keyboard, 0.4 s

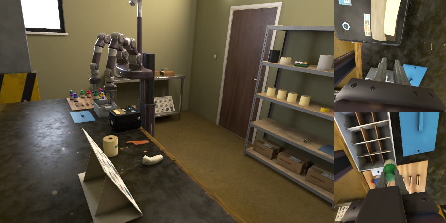R -643 550 2037, 0 100 -1, -87 -1 -49, 25. L -432 541 1730, 0 100 0, -88 0 -48, 22. Base. Camera 1622, 2 33 94, 100 -5 0

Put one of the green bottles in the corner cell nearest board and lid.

R> d8 s10 x25
